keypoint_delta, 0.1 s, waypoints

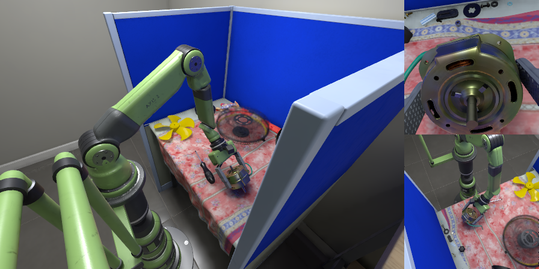R 139 574 409, 50 69 -52, -71 -1 -70, 100. Camera 646, 0 65 76, 100 0 0

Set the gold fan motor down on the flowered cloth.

R498516506493500493508500507
